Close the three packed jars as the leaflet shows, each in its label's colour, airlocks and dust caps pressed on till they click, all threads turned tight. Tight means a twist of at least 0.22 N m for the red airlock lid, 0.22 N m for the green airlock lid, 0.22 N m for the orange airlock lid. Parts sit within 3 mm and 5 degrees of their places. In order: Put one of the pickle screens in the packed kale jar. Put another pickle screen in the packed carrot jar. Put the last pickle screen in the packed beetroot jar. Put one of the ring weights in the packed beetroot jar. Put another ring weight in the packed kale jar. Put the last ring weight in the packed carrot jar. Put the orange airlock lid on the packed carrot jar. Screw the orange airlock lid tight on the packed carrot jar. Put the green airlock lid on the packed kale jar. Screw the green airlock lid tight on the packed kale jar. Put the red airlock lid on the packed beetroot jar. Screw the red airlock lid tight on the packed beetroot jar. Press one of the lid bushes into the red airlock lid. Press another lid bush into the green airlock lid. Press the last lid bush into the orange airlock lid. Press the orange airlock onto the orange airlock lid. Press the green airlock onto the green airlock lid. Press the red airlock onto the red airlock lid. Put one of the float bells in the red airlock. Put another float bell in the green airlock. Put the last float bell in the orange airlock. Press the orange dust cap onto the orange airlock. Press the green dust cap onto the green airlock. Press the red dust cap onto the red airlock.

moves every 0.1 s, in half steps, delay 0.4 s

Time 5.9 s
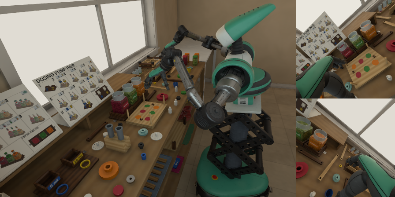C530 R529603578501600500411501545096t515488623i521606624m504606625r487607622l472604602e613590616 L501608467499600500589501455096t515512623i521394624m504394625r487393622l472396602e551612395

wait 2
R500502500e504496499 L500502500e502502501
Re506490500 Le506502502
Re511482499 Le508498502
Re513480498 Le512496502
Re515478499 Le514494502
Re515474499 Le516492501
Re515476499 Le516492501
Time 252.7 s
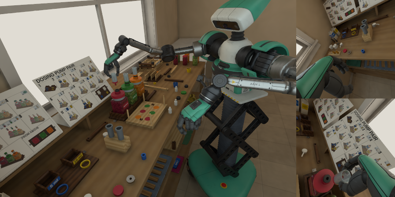C530 R434599503500600500404500472028t515523624i523567625m506566625r490542556l478542551e523586549 L530619385500600500596500528038t515480625i524427625m507427626r490460566l479461560e635575367

hold
R505512497498500499500e502506513
R508524496496500501500
R507528498
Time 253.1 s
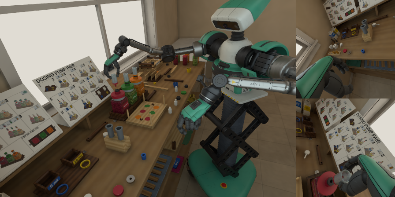C530 R435599499500600500404500471028t515523624i523567625m506566625r490542556l478542551e523585547 L530619385500600500596500528038t515480625i524427625m507427626r490460566l479461560e635575367

R504522499498500499500
R500518500
R500516500
R500514500
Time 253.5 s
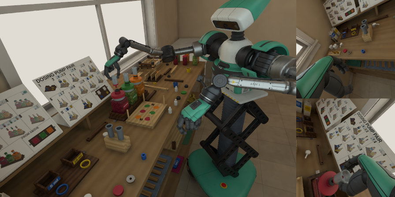C530 R435602498500600499404500471028t515523624i523567625m506566625r490542556l478542551e524587549 L530619385500600500596500528038t515480625i524427625m507427626r490460566l479461560e635575367

R500516500
R500516500t501525492i499487496m500489496r499501499
R502514501
R502508501
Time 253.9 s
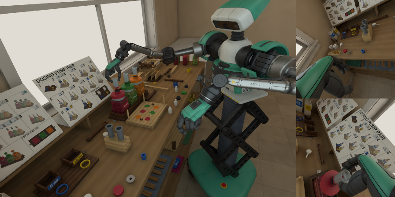C530 R436606498500600498404500471028t515523624i523567625m506566625r490542556l478542551e524590550 L530619385500600500596500528038t515480625i524427625m507427626r490460566l479461560e635575367

hold
hold
R500504500
R500508500
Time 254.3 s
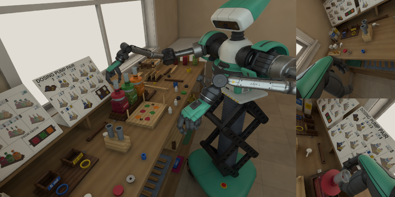C530 R436609498500600498404500471028t514524624i524566625m506567625r490543556l478542551e524592551 L530619385500600500596500528038t515480625i524427625m507427626r490460566l479461560e635575367

R500512500
R500516500t504525493i498488496
R500520500
R500524500
